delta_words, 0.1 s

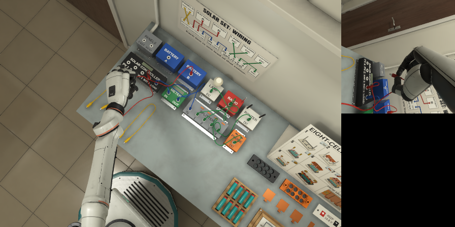R -143 1194 346, 50 73 47, -35 -32 88, 0, tips 25 53 154, 26 77 157, 9 64 88, -14 61 79, -31 59 72. Base. Camera 1404, 1 99 16, 100 -1 0

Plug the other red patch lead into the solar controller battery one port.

R right 16 down 25 away 19 tipnear 1 cw 4 tipright 8 open 1t501511495i502491495m500499501r499501500l501499500 B500500500
